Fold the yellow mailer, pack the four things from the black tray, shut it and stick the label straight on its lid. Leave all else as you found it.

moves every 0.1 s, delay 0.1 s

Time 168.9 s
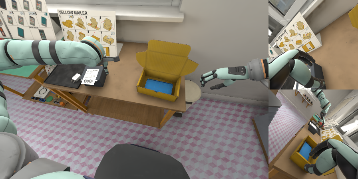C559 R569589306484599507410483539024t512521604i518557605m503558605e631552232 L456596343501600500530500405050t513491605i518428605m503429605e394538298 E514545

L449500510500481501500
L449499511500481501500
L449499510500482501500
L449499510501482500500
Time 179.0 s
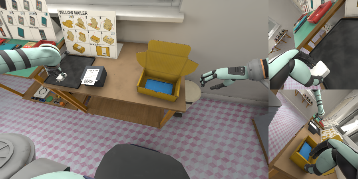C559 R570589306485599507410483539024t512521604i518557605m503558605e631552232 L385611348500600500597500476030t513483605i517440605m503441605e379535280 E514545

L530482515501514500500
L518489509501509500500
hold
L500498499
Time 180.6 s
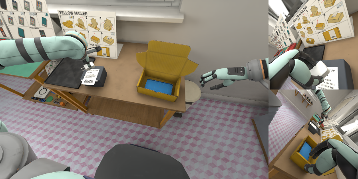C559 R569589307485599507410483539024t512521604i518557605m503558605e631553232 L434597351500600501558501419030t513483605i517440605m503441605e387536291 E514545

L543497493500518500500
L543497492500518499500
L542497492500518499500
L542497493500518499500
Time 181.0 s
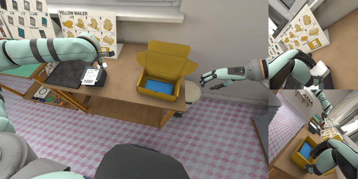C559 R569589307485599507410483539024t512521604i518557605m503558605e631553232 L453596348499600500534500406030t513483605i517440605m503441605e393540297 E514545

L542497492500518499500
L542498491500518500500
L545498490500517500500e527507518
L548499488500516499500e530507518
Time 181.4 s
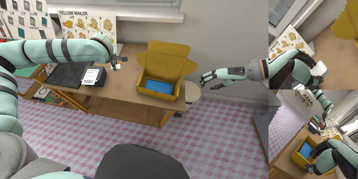C559 R569589307485599507410483539024t512521604i518557605m503558605e631553232 L472596345499600500507500400030t513483605i517440605m503441605e401543304 E514545

L549500486500516499500
L548501486500515499500
L548502486500514499500
L548503486500513500500
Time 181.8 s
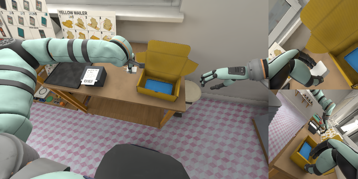C559 R569589306485599507410483539024t512521604i518557605m503558605e631552232 L494596340500600500482500402030t513483605i517440605m503441605e415547311 E514545

L549504486500509500500
L548506487500504499500
L547509487501502499500
L543513488501502499500
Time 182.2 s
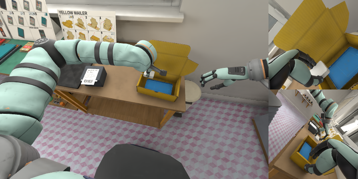C559 R569589306485599507410483539024t512521604i518557605m503558605e631552232 L516599334499600500469499405030t513483605i517440605m503441605e434551316 E514545

L529524493
L512534498500500499500
L502532500
L498524500
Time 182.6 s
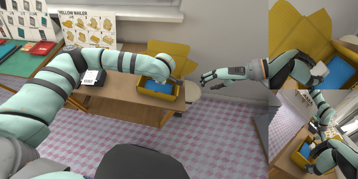C559 R569589306484599507410483539024t512521604i518557605m503558605e630552232 L529609331499600500467500406030t513483605i517440605m503441605e447559316 E514545

L498520500
L499518499
L499516499
L498513499
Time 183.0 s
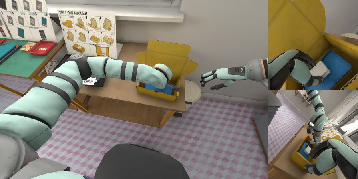C559 R569589306484599507410483539024t512521604i518557605m503558605e631552232 L530620331500600500467500406030t513483605i517440605m503441605e448565314 E514545

L498506499
hold
hold
hold
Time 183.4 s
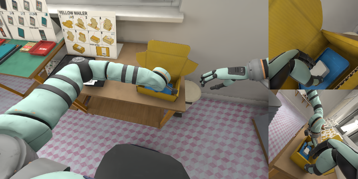C559 R569589306484599507410483539024t512521604i518557605m503558605e631552232 L530623332500600500467500406030t513483605i517441605m503441605e448567314 E514545

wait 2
Lt501486497i500508498m500505499
L499500500t500499500i500501500m500501500
Lt500501500i500499500m500499500
Lt500501500i500498500m500498500
Lt500501500i500498500m500497500
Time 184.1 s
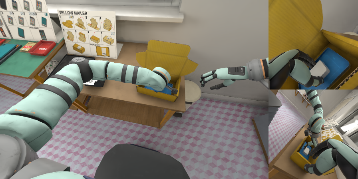C559 R569589306484599507410483539024t512521604i518557605m503558605e631552232 L530623332500600500467500406033t513486605i517440605m503440605e447567313 E514545

Lt500502500i500497500m500497500
Lt500505500i500494500m500494500
Lt500504500
Lt500502500
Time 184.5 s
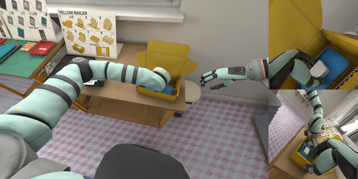C559 R569589306484599507410483539024t512521604i518557605m503558605e631552232 L530624331500600500467500406039t513488605i517436605m503436605e447567313 E514545

Li501499500
L499498499t500499500
hold
L499497499
hold
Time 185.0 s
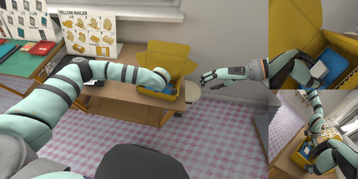C559 R569589306484599507410483539024t512521604i518557605m503558605e631552232 L530623331500600500467500406044t512489605i518433605m503432606e447567313 E514545

L499495499e501495501
L499490499
L499483498
L498475498
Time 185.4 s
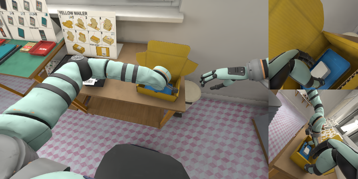C559 R569589306484599507410483539024t512521604i518557605m503558605e631552232 L530621331500600500467500406044t512489605i518433605m503432605e448566314 E514545

L496467498
L491458497
L490462497
L494480498
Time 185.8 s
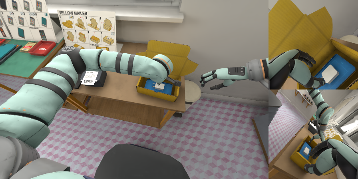C559 R569589306484599507410483539024t512521604i518557605m503558605e631552232 L527606330500600500467501406044t513489605i518433605m503432605e445558316 E514545

L498494499
hold
hold
hold
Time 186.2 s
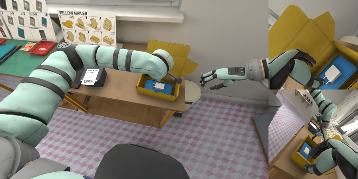C559 R569589306484599507410483539024t512521604i518557605m503558605e631552232 L527603330500600500467500406044t513489605i518433605m503432605e444555316 E514545

hold
L497499499
hold
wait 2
Le500506499
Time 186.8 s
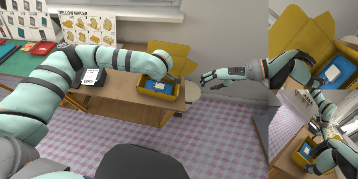C559 R569589306484599507410483539024t512521604i518557605m503558605e631552232 L526603330500600500467500406044t513489605i518433605m503432605e444555316 E514545

Le500522496
Le501536493
Le503541489
Le505541487
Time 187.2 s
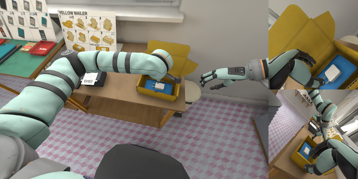C559 R569589306484599507410483539024t512521604i518557605m503558605e631552232 L526603330500600500467500406044t512489605i518433605m503432605e444563315 E514545

Le504528489
L499499499
hold
hold
